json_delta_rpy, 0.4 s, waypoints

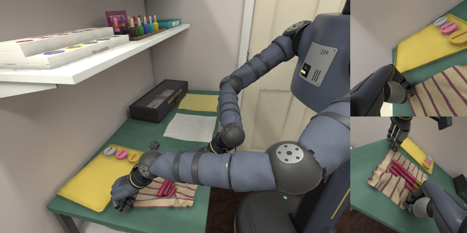R 499 132 475, 2 0 -100, 98 -22 2, 0, tips 13 47 124, 21 52 126, 3 48 125, -13 47 121, -28 49 109. L 727 233 479, 0 -5 -100, -100 8 0, 0, tips 17 -40 125, 17 -50 125, 4 -47 126, -13 -47 122, -28 -49 109. Base. Camera 524 623 1021, 8 -86 -50, -100 -6 -6

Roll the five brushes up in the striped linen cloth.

{"right": {"position": {"x": -8.8, "y": -0.6, "z": -5.3}, "rotation": {"roll": -0.1, "pitch": 0.5, "yaw": 0.0}, "thumb": {"thumb_x": 4.7, "thumb_y": 26.3, "thumb_z": -13.3}, "index": {"index_x": -1.9, "index_y": -19.9, "index_z": -9.0}, "middle": {"middle_x": 1.6, "middle_y": -8.1, "middle_z": -4.0}, "ring": {"ring_x": 0.0, "ring_y": 0.6, "ring_z": 0.4}, "little": {"little_x": 0.1, "little_y": 0.0, "little_z": 0.0}}, "left": {"position": {"x": 0.2, "y": 0.4, "z": 0.1}, "thumb": {"thumb_x": 1.1, "thumb_y": -24.9, "thumb_z": -10.9}, "index": {"index_x": 2.3, "index_y": 14.7, "index_z": -5.7}, "middle": {"middle_x": 0.3, "middle_y": 6.9, "middle_z": -4.2}, "ring": {"ring_x": 0.0, "ring_y": -0.2, "ring_z": 0.0}, "little": {"little_x": 0.1, "little_y": -0.2, "little_z": 0.0}}, "base": {"forward": -0.1, "left": 0.0, "turn_left": 0.0}}
